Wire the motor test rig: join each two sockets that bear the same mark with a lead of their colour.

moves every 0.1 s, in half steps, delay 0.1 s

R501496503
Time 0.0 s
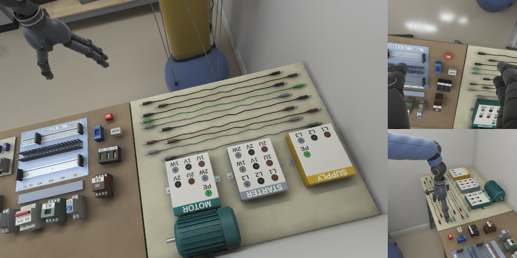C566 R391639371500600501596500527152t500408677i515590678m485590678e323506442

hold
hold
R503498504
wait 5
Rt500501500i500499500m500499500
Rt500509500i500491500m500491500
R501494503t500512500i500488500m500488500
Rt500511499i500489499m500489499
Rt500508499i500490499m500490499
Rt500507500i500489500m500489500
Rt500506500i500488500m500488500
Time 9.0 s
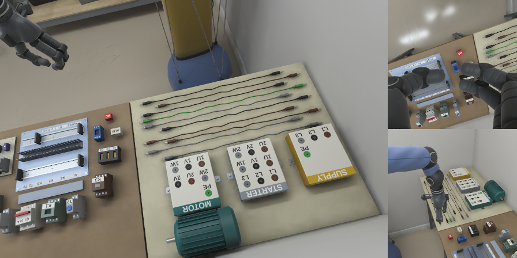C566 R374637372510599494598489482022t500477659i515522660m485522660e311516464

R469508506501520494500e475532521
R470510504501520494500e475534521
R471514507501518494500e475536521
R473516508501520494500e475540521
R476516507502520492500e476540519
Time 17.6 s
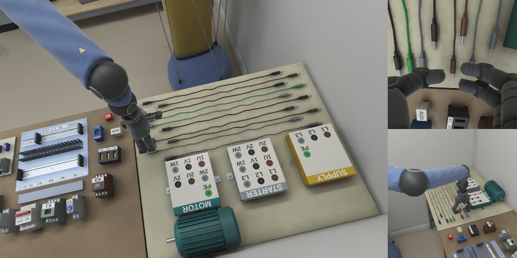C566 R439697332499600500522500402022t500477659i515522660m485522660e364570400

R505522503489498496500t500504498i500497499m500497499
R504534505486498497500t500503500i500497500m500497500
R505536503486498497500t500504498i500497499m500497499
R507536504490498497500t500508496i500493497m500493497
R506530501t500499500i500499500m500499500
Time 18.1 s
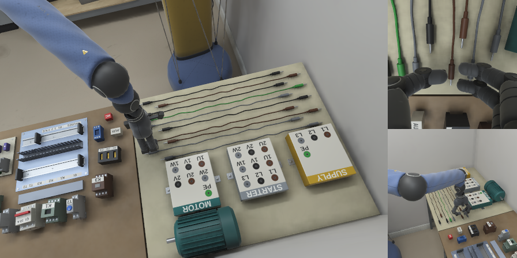C566 R440704332502600492523491403015t500481658i515518660m485518660e361574402

R504520502t500503499i500496499m500496499e509510496
R501514503t500496503i500503502m500503502e505504498
R499504506e500508500
R498500512e497512501
R499498513506498501500e509506496
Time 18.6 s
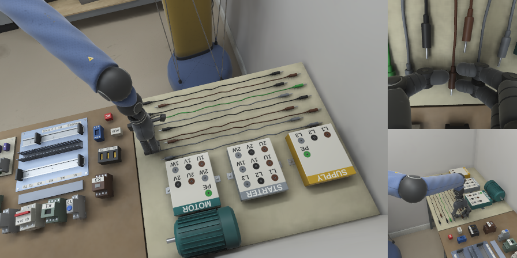C566 R440710332502599490524490403011t500483658i515516659m485516659e361577402

R500500509510498503500
R502504505508500502500
R502506505
hold
Rm500501501
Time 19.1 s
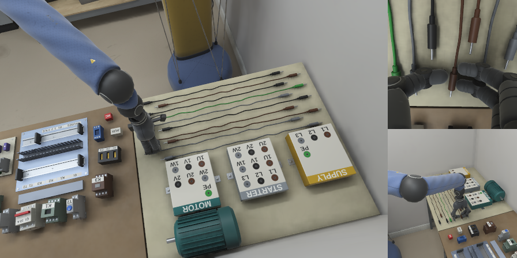C566 R440711334501600495524494403013t500481658i515517660m485517659e363577401

hold
Rt500499501
Rm500501501
hold
hold
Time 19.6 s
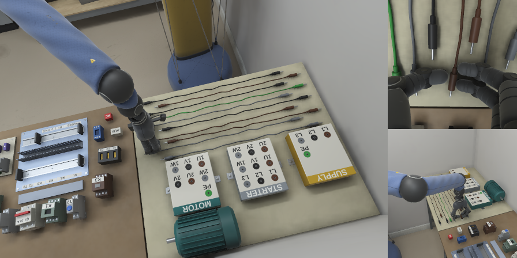C566 R440711334501600495524494403013t500481658i515517660m485517660e363577401

Rt500499501m500501501
Rt500503501i500496500m500497501
Rt500504500i500495500m500495500
Rt500504500m500495500
Rt500504500i500495500m500500499
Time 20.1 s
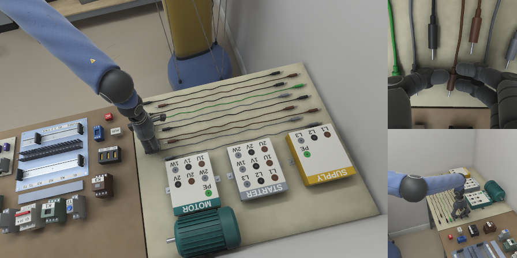C566 R440711334501600495524495403008t500484658i515514660m485514660e363577401

Rt500499500i500500499m500499499
Rt500502499i500497499m500497499
Rt500504498i500496498m500494498
hold
Ri500496498
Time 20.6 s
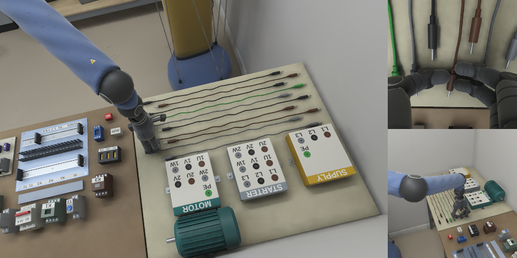C566 R440711334501600495524495403006t500485658i515513660m485513660e363577401

hold
Rt500505498
hold
hold
hold
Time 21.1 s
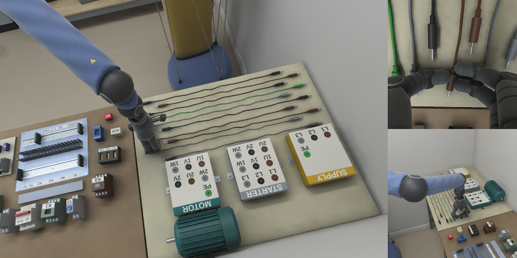C566 R440711334501600495524495403005t500485658i515513660m485513660e363577401

R504476500t500509495i500492496m500492496
R513452498500502496500t500515491i500487493m500487493
R531428490505508487500t500515491m500486493
R549418486509512480500t500513493i500489495m500488494e503482495
R570416477506516472500t500511494i500491496m500489495e499488497
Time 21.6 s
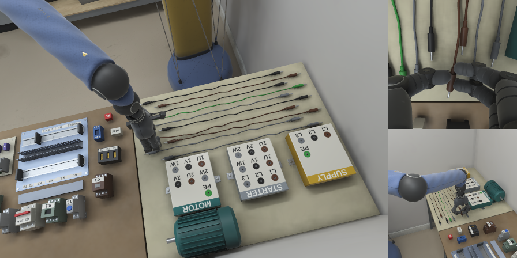C566 R444701332507600497520495402003t500486658i515511659m485512660e361575401

R580426471503520465500t500512493i500490495e490500506
R583440470499522461500t500513493m500488494
R588446468495522459500
R590458469495522459500t500514492i500489494m500487493
R592462469495524456500
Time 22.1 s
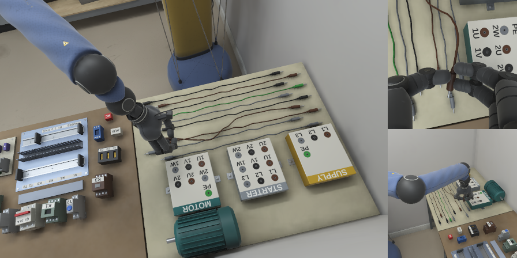C566 R466685324537593494501493400003t500486658i515511660m485512660e358575403

R595468468493524455500t500515491i500487493m500486492e484554512
R595472468490524456500e486554513
R596476466490524456500
R594482470490524456500t500516490m500485492
R597484469487522457500i500486492
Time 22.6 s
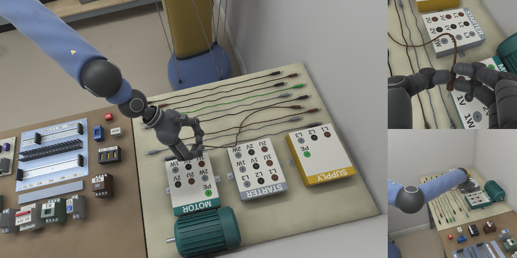C566 R492677314565573478477491403003t500486658i515511660m485512660e356587405

R596488471485522457500e519582506
R596492471485524457500t500517489i500485492m500484491e529586505
R599494470484524459500e540592506
R599498470481522460500t500518488i500485491m500483490e558600502
R601500469481522460500e571604504
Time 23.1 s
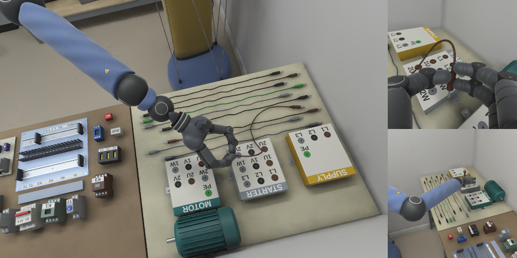C566 R518674305580543457456493411003t500486658i515511660m485512660e362606406

R600506468480522462500e588610505
R601512469481522464500e606610506
R594524470482520470500e616604509
R582534472485518478500e617594512
R558540477490512485500e596568512
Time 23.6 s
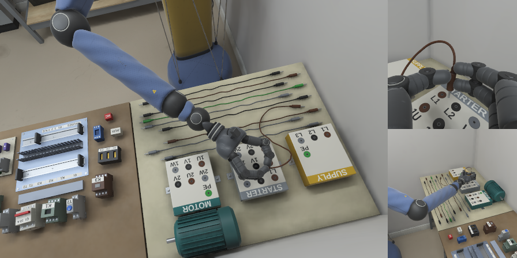C566 R544677295579511440440495420003t500486658i515511660m485512660e386631406

R537538486493508492500e572546510
R515522493
hold
hold
hold
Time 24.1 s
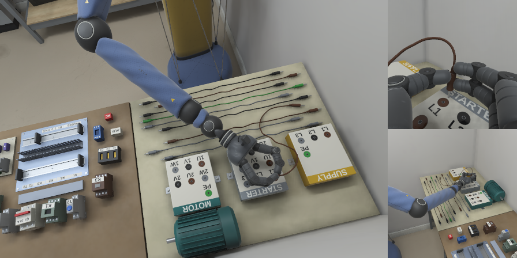C566 R550683291577505436437495423003t500486658i515511660m485512660e400640408

hold
hold
hold
hold
hold
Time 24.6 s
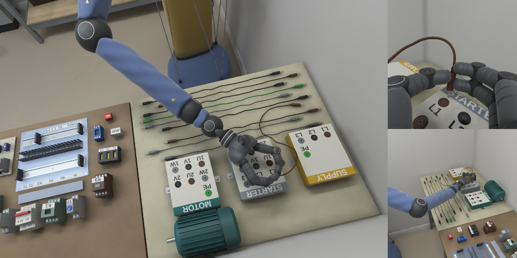C566 R550683292577505436436495423003t500486658i515511660m485512660e400640408

hold
hold
hold
hold
hold
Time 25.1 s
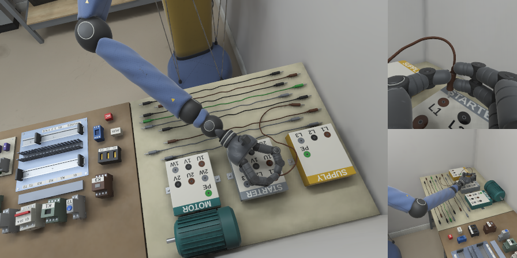C566 R550683291577505436436495423003t500486658i515511660m485512660e400640408

R509504505497500501500
R515512506495500504500
R519516506495500504500
R516514504495500504500
R511516506
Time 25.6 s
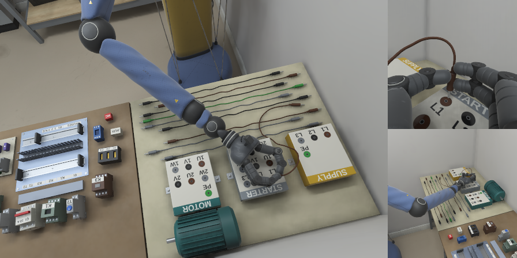C566 R553686292577505436437492423003t500486658i515511660m485512660e403642408

R503512504499500502500
R501508503
R502502501
R500502504
R496504507
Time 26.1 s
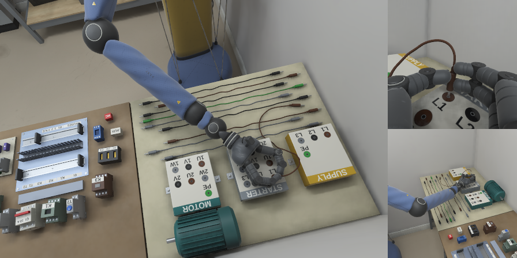C566 R554689292577505436437491423003t500486658i515511660m485512660e405643408

hold
hold
R500500504
hold
hold
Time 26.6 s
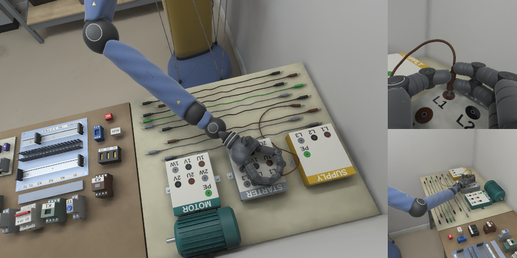C566 R553689292577505436437491423003t500486658i515511660m485512661e405644409

hold
hold
hold
R497504505
R496508507
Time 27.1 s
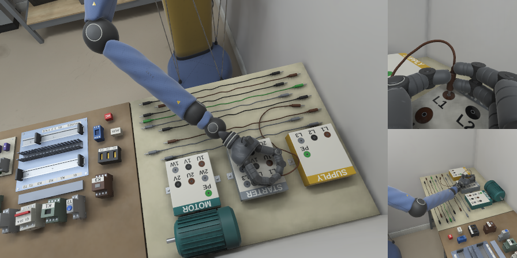C566 R553689292577505436437491423003t500486658i515511660m485512661e405644409

R496512507e504502500
R496514507
R497514505
R499516506t500519487i500484491m500483490
R499520506
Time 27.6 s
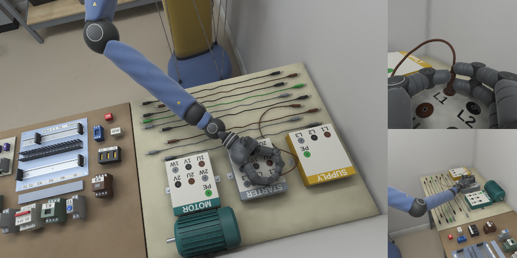C566 R553691293577504436437491423003t500486659i515511660m485512661e405644409

R497524505
R497528505
R497528505
R497524505
hold
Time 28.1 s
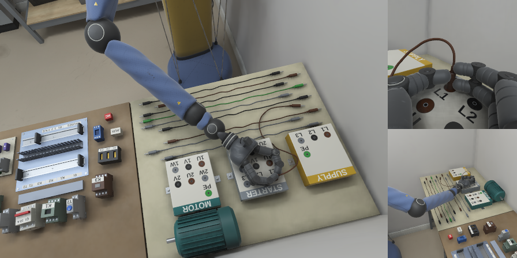C566 R553693293577505436437491423003t500486659i515511659m485511661e406645409

hold
R500510504t500517488i500486492m500485490
R501498503t500507494i500496497m500495495
R501496503t500495500i500507500m500506498
Rt500491501i500511501m500510499
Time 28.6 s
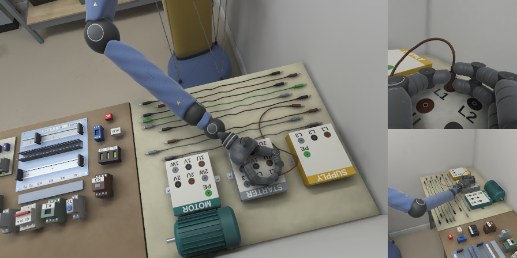C566 R553693293577506436437491423003t500485659i515511659m485512660e405645409

Rt500490501i500512501m500511500
R499492506t500493500i500507501m500507501
R485486519t500498499e480492498
R468474530m500500501
R450448537501498503500t500501500i500499500
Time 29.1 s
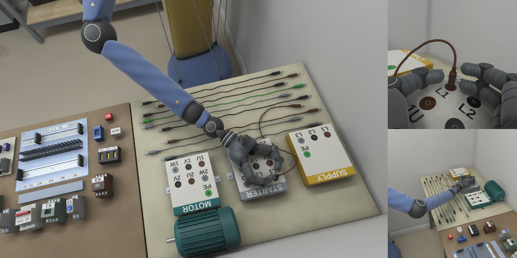C566 R550692295577506436437491423024t500476658i515522660m485522660e402644409

R445426543503496506500m500499500e406452496
R430422539510488515500e389418490
R420438538518480526500e384394487
R410456535522476535500e394382485
R415474535522476539500e418384487
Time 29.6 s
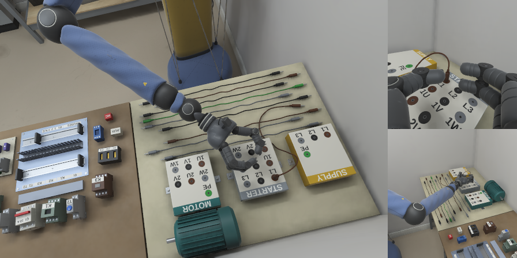C566 R532677305580521444445490417022t500477659i515521660m485522660e376628408

R414486533522476544500e439388487
R415494533521474546500e457394488
R416500532521474546500e476404485
R415504531520474547500e491410484
R418510533517474548500e511416476
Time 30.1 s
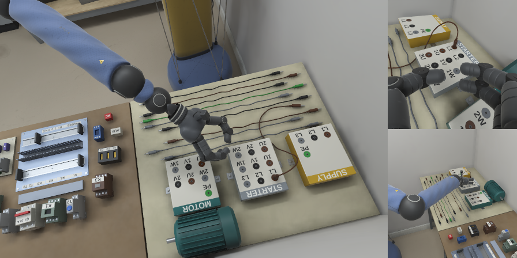C566 R510676314574558467467488406022t500477659i515521660m485521660e359601406

R417510530516476550500
R419516531515476552500
R418520533513474551500
R418526533511474551500e550438471
R421532532510476553500e562444470
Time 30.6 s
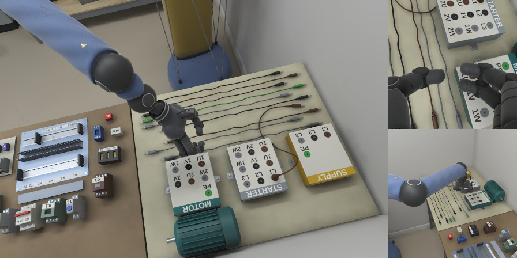C566 R487682323549587489493491401022t500477659i515521660m485521660e362583402

R424538534508476552500e569456465
R427546533506476551500e573468471
R431554530504478548500e570482472
R443554526503482540500
R461556517502488529500
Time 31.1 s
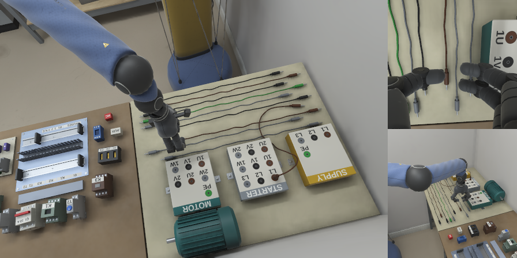C566 R466695331511599499516497401022t500477659i515521660m485521660e374572395

R478544511499492518500
R492524507500496509500
hold
hold
R501496503
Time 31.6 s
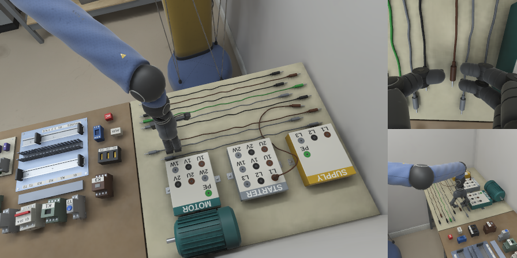C566 R462703333500600500521500402022t500477659i515521660m485521660e381574393

R501500503t500504500i500496500m500496500
R502510501494500499500t500501500i500499500m500499500
R500520500488500498500t500503499i500498499m500497499
R499526502486500497500t500499500i500500501m500499500
R499526502486500497500t500502499i500498499m500498499
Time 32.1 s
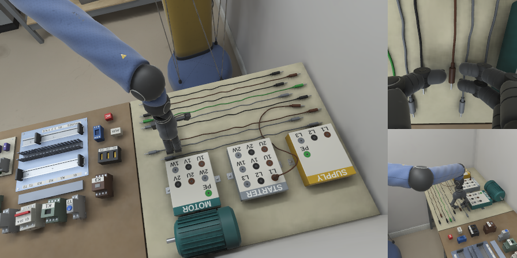C566 R461706332501600495521495402017t500479658i515519659m485519660e379576394

R501520503t500502500i500498500m500499500
R501514503t500501500i500499500m500499500
R502506505504500500500t500501501e515506494
R500500512510500503500t500501500i500499500m500499500e523500492
R499496513514500503500t500502499i500497499m500497499
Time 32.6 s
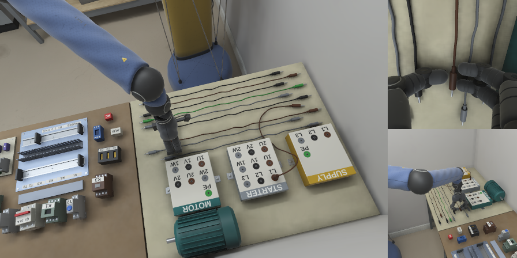C566 R461711333502600492521492403014t500481658i515518660m485518660e377579395

R498498512514500503500t500499500i500500501m500500501
R498500512514500503500t500499501i500501501
R498500512511500504500m500501501
R500500509508500502500
hold
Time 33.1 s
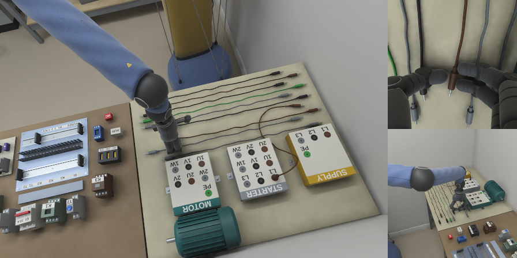C566 R461711335499600504521504402014t500481659i515518660m485517660e382579393

Rm500501500
hold
Rt500506500i500495500m500495500
Rt500505500m500496501
Rt500505500m500496501
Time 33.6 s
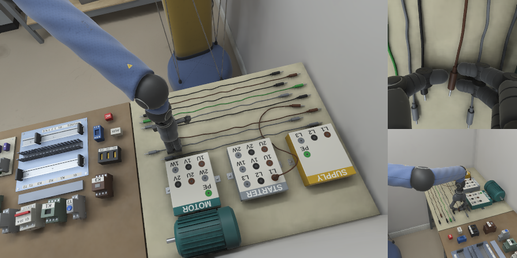C566 R461711336499600505521505402010t500483659i515516660m485515660e383579393

Rt500500499i500500501m500500501
Rt500502498i500498499m500498499
Rt500504497i500497498m500497498
Rt500505497i500496498m500496498
Rt500505497
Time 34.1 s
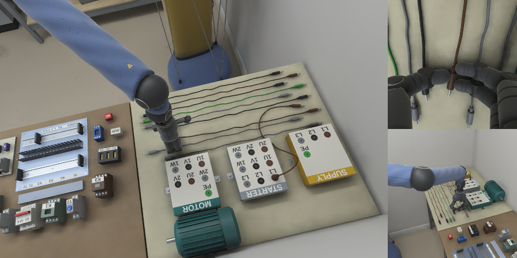C566 R461711336499600505521505402006t500485658i515514659m485514659e383579393

hold
hold
Rt500502500i500498500m500498500
R503488504
R505466503501502498500t500502499
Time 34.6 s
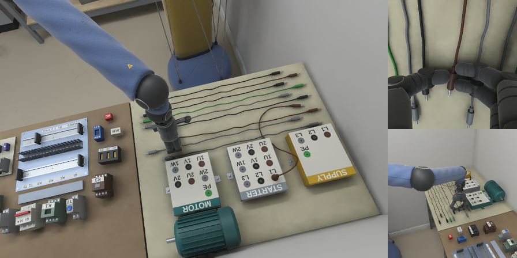C566 R461711336499600505521505402006t500485658i515514660m485514660e383579393

R518440496497506489500t500503498
R535418490491510479500m500497499e453476515
R551414487490516469500e446482516
R567416482493520462500
R573430479496522457500
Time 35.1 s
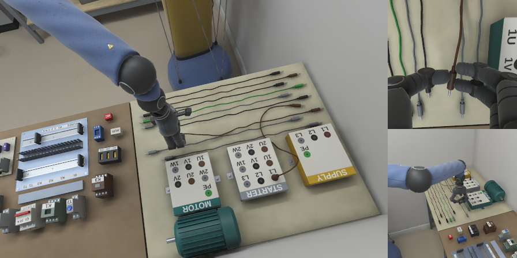C566 R469694333516599499512497401006t500485658i515514660m485514660e374574395

R579444477497524455500
R580452475495524454500
R581458476492524452500e454548525
R583464477490526451500e459558525
R583470477490526451500e470566522
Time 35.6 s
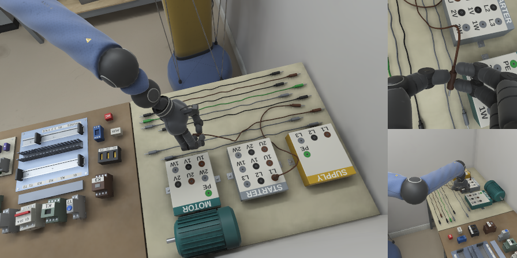C566 R491681326551585487488492401006t500485658i515514660m485514660e363581401

R585478478487524452500e480574521
R588484477486524451500e486582522
R586488476485524453500e499588518
R586492476485524453500e512594516
R588494477482524454500e526600514
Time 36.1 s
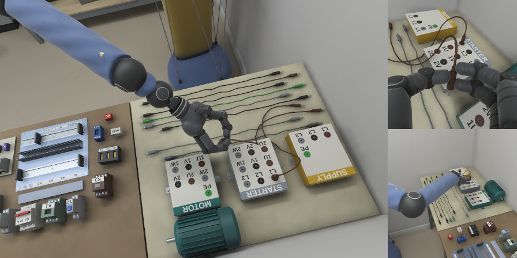C566 R514676318575557467465492407006t500485658i515514660m485514660e359597405

R589498478479524454500e543608512
R591504479478524456500e562616511
R592514478479524459500e582622513
R590526477479524463500e600622514
R581540476480520471500e609614517
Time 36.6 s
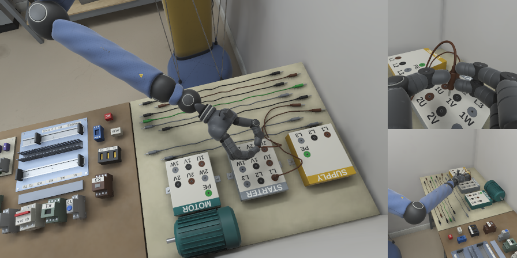C566 R538675311581521445445495417006t500485658i515514660m485514660e372623407

R565546481485516478500e601594516
R545544484490510485500e580564512
R525534491e552540508
R511516497
R504502502
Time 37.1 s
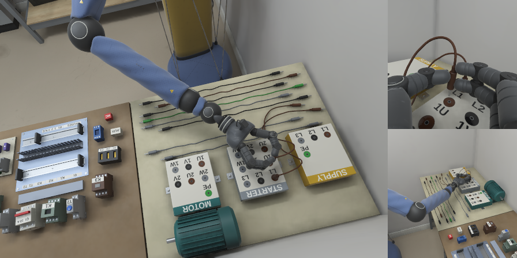C566 R550685305577505437437496423006t500485658i515514660m485514660e392641410

hold
hold
hold
hold
R502500501
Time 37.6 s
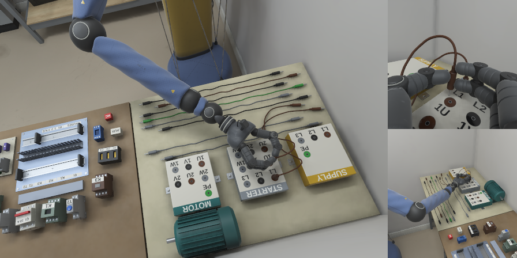C566 R551685306577505436437496423006t500485658i515514660m485514660e394642410

hold
hold
hold
hold
hold
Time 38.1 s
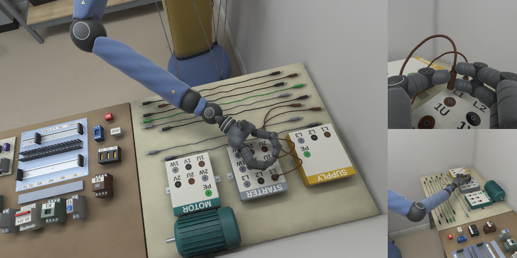C566 R551686305577505436437496423006t500485658i515514660m485514660e394642410

R504504502498500508500
R504512500497500514500
R503514499
R502512501498500504500
R502508501499500502500
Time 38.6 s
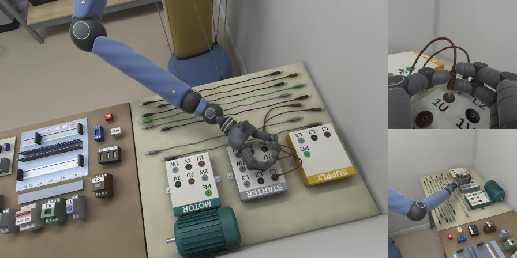C566 R551689305577509436437491423006t500485658i515514660m485514660e394641409

R502504501
R501504503
R497504505
R496502507
hold
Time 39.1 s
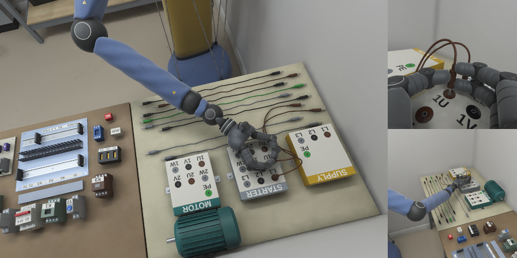C566 R551691305577509436437490423005t500486658i515513660m485514660e395642410

R501498503t500503499i500497499m500496498
Rt500504499
Rt500504498i500496498
Rt500505498m500495498
Rt500506497i500495497
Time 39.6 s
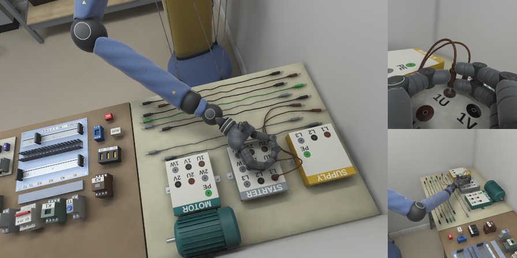C566 R551691305577509436437490423005t500486658i515513660m485513660e395642410

hold
Rt500507496m500494497
Ri500494497
Rt500508496m500493497
R498502504
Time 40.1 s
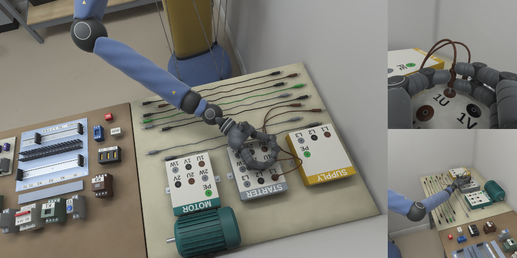C566 R551691305577509436437490423004t500486659i515513660m485513660e395642410

R495506504t500509495i500493497m500493496
R495512504e504502500
R496514503
R498518504t500511493i500491496m500491495
R499520502
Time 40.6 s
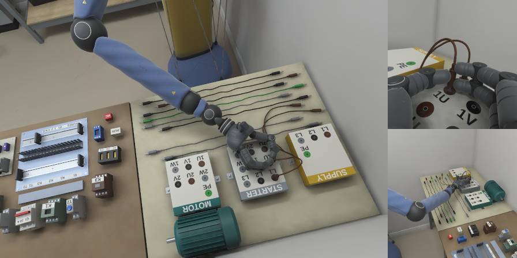C566 R550692306577508436437490423004t500486659i515512660m485513660e395642410

R501520503
R501524503t500512492i500491496m500490495
R501528503
R501528503t500513491i500490495
hold
